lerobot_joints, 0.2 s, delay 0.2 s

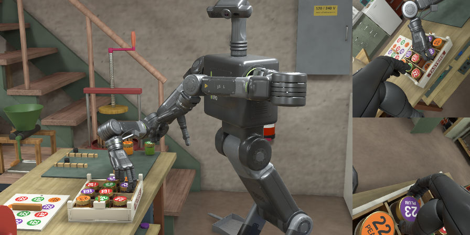R joints 35 22 -37 86 69 -85 -60, 433 -77 70, 0 0 -100, -9 100 0, 44, tips 15 16 124, 23 75 125, 5 75 125, -10 43 56, -22 42 51. L joints 109 65 -104 133 89 -51 15, 347 149 292, 0 0 -100, -57 82 0, 96, tips 15 12 123, 21 -106 124, 4 -106 125, -13 -107 122, -28 -104 102. Torso joints 375. Base. Camera 1010 1564 740, -42 -88 -23, -90 44 -2
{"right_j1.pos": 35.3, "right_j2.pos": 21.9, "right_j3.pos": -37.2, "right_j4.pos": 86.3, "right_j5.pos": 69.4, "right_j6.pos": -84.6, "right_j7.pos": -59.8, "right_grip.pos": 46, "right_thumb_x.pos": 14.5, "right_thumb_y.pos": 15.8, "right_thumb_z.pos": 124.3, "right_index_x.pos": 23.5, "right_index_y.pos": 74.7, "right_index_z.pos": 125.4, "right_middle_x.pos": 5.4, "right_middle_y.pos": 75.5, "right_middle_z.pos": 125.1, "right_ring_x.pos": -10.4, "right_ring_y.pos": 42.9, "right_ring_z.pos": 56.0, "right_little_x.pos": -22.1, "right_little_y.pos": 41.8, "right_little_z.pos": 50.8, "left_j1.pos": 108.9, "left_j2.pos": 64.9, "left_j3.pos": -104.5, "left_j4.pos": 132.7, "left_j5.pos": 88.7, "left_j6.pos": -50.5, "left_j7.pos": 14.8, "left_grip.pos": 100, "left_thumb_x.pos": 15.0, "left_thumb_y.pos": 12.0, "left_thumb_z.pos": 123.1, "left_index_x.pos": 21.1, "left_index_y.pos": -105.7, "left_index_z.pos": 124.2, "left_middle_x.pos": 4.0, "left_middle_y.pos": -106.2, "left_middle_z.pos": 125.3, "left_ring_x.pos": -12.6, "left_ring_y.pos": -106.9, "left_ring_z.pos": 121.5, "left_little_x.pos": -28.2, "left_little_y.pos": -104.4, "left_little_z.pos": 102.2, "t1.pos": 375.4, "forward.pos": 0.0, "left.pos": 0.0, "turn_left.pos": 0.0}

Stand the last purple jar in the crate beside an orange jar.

{"right_j1.pos": 36.0, "right_j2.pos": 22.1, "right_j3.pos": -37.0, "right_j4.pos": 87.3, "right_j5.pos": 69.8, "right_j6.pos": -85.6, "right_j7.pos": -58.6, "right_grip.pos": 52, "right_thumb_x.pos": 14.5, "right_thumb_y.pos": 12.9, "right_thumb_z.pos": 124.5, "right_index_x.pos": 23.8, "right_index_y.pos": 77.1, "right_index_z.pos": 125.7, "right_middle_x.pos": 5.4, "right_middle_y.pos": 77.9, "right_middle_z.pos": 125.4, "right_ring_x.pos": -10.7, "right_ring_y.pos": 42.4, "right_ring_z.pos": 55.7, "right_little_x.pos": -21.5, "right_little_y.pos": 41.4, "right_little_z.pos": 51.2, "left_j1.pos": 108.9, "left_j2.pos": 64.9, "left_j3.pos": -104.5, "left_j4.pos": 132.7, "left_j5.pos": 88.7, "left_j6.pos": -50.5, "left_j7.pos": 14.8, "left_grip.pos": 100, "left_thumb_x.pos": 15.0, "left_thumb_y.pos": 12.0, "left_thumb_z.pos": 123.1, "left_index_x.pos": 21.1, "left_index_y.pos": -105.7, "left_index_z.pos": 124.2, "left_middle_x.pos": 4.0, "left_middle_y.pos": -106.2, "left_middle_z.pos": 125.3, "left_ring_x.pos": -12.6, "left_ring_y.pos": -106.9, "left_ring_z.pos": 121.5, "left_little_x.pos": -28.2, "left_little_y.pos": -104.4, "left_little_z.pos": 102.2, "t1.pos": 375.3, "forward.pos": 0.0, "left.pos": 0.0, "turn_left.pos": 0.0}
